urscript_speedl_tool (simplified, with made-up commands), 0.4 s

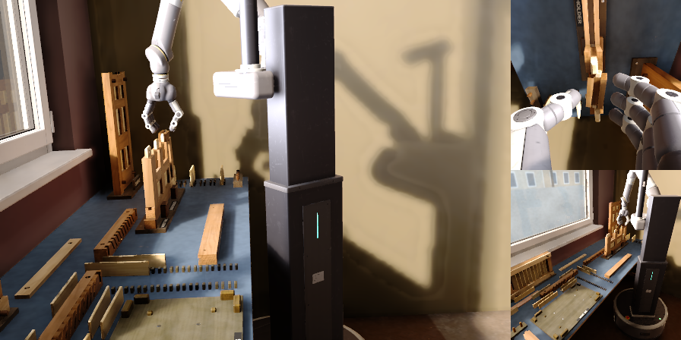R -371 232 1984, -4 99 11, -100 -5 5, 45, tips 0 -35 176, 30 33 178, 0 33 178, -30 33 178. Base. Camera 529, -1 21 98, 100 4 0

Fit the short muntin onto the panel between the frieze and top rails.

speedl(in_tool([0.000, -0.002, 0.054, 0.00, -0.03, 0.02]), a=5)
rq_move(180)
set_thumb([0.000, 0.000, 0.000])
set_index([0.000, 0.000, 0.000])
set_middle([0.000, 0.000, 0.000])
set_ring([0.000, 0.000, 0.000])
set_base([0.000, 0.000, 0.000])
